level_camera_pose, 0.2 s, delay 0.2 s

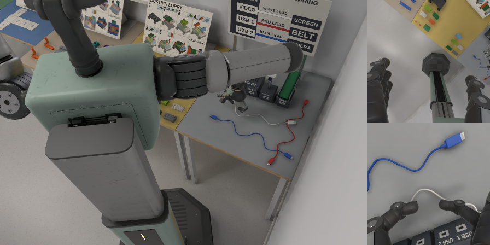R 144 1165 906, 0 100 5, -61 -4 79, 31, tips 0 -25 129, 23 102 130, 0 24 130, -23 102 130. L -491 551 993, 0 100 0, 100 0 6, 126, tips 0 76 145, 23 -74 147, 0 -74 147, -23 -74 147. Base. Camera 1938, -8 81 58, 100 10 0
R536791477500600505439496579031t500500500i500500500m500500500r500500500 L377638498500600500600500506126t500500500i500500500m500500500r500500500 B500500500

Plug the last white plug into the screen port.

R554791456502600503475497597031i500501498r500501499
